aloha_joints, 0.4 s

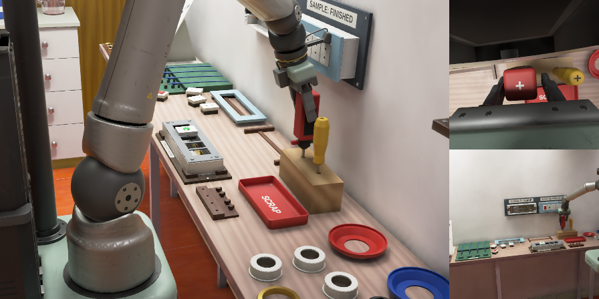R joints -27 15 7 104 -17 47 45, 505 250 184, 31 -1 -95, -3 -100 0, 60. Torso joints 412. Base. Camera -53 -848 619, 29 87 -40, 95 -31 3
[-0.465, 0.269, 0.123, 1.815, -0.292, 0.819, 0.785, 0.54, 0.412, 0.000, 0.000, 0.000]

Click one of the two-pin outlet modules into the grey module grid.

[-0.491, 0.205, 0.130, 1.902, -0.300, 0.805, 0.831, 0.54, 0.412, 0.000, 0.000, 0.000]
